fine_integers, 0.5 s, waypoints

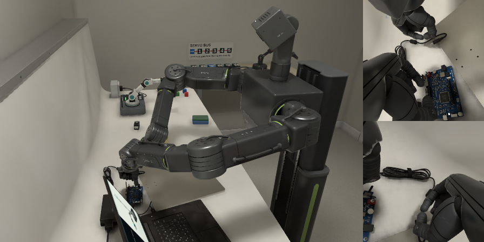R 563 -123 818, 0 1 -100, 83 -56 0, 0, tips 14 32 90, 15 47 92, 6 37 62, -8 34 56, -17 33 50. L 574 -2 831, -8 10 -99, -33 94 12, 9, tips 15 -24 90, 15 -55 91, 6 -37 62, -9 -34 55, -18 -33 50. Base. Camera 550 901 1525, -15 -89 -44, -99 17 1
56345,-12257,81764,-27662,-14765,-132,0,1411,3182,9016,1549,4717,9170,551,3664,6242,-840,3383,5579,-1749,3309,4970,57374,-236,83106,5203,-30324,-1689,929,1461,-2401,9045,1467,-5476,9145,565,-3703,6244,-851,-3359,5536,-1826,-3291,4983,0,0,0

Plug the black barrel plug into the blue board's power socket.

55917,-14271,80781,-30142,-8741,19,0,1403,3175,9016,1545,4705,9160,547,3663,6250,-844,3386,5595,-1722,3310,4968,57260,-862,83191,3118,-30558,-1976,890,1466,-2330,9046,1465,-5464,9146,564,-3707,6257,-852,-3361,5550,-1811,-3253,4947,5,-6,-3
